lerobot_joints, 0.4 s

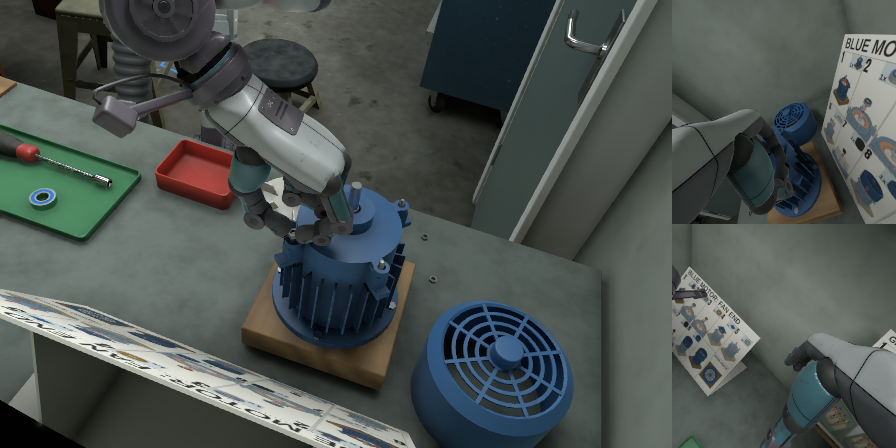R joints 84 37 -62 115 47 -97 64, 682 -70 364, 0 0 -100, 100 0 0, 119, tips 21 -14 152, 30 130 154, 6 130 155. L joints 105 42 -112 95 62 -100 138, 720 323 183, 0 7 -100, -13 -99 -7, 0, tips 24 -46 133, 28 -70 136, 9 -56 79. Torso joints 540. Base. Camera 1102 328 621, -68 6 -73, -4 99 12
{"right_j1.pos": 83.6, "right_j2.pos": 37.3, "right_j3.pos": -61.7, "right_j4.pos": 115.4, "right_j5.pos": 46.7, "right_j6.pos": -96.8, "right_j7.pos": 64.0, "right_grip.pos": 100, "right_thumb_x.pos": 21.3, "right_thumb_y.pos": -13.6, "right_thumb_z.pos": 151.9, "right_index_x.pos": 30.0, "right_index_y.pos": 129.6, "right_index_z.pos": 153.6, "right_middle_x.pos": 5.7, "right_middle_y.pos": 130.3, "right_middle_z.pos": 154.5, "left_j1.pos": 105.4, "left_j2.pos": 41.8, "left_j3.pos": -112.1, "left_j4.pos": 95.3, "left_j5.pos": 62.1, "left_j6.pos": -100.1, "left_j7.pos": 138.3, "left_grip.pos": 0, "left_thumb_x.pos": 23.9, "left_thumb_y.pos": -45.7, "left_thumb_z.pos": 133.2, "left_index_x.pos": 27.8, "left_index_y.pos": -70.1, "left_index_z.pos": 136.0, "left_middle_x.pos": 8.9, "left_middle_y.pos": -55.6, "left_middle_z.pos": 78.6, "t1.pos": 539.8, "forward.pos": 0.0, "left.pos": 0.0, "turn_left.pos": 0.0}

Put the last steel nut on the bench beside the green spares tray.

{"right_j1.pos": 83.6, "right_j2.pos": 37.3, "right_j3.pos": -61.6, "right_j4.pos": 115.4, "right_j5.pos": 46.7, "right_j6.pos": -96.8, "right_j7.pos": 64.0, "right_grip.pos": 100, "right_thumb_x.pos": 21.2, "right_thumb_y.pos": -13.5, "right_thumb_z.pos": 151.9, "right_index_x.pos": 30.0, "right_index_y.pos": 129.5, "right_index_z.pos": 153.6, "right_middle_x.pos": 5.7, "right_middle_y.pos": 130.2, "right_middle_z.pos": 154.5, "left_j1.pos": 105.2, "left_j2.pos": 41.5, "left_j3.pos": -111.6, "left_j4.pos": 94.6, "left_j5.pos": 62.8, "left_j6.pos": -100.9, "left_j7.pos": 139.7, "left_grip.pos": 0, "left_thumb_x.pos": 24.8, "left_thumb_y.pos": -52.8, "left_thumb_z.pos": 129.6, "left_index_x.pos": 28.9, "left_index_y.pos": -62.7, "left_index_z.pos": 131.0, "left_middle_x.pos": 8.9, "left_middle_y.pos": -55.8, "left_middle_z.pos": 78.3, "t1.pos": 539.9, "forward.pos": 0.1, "left.pos": 0.0, "turn_left.pos": 0.0}
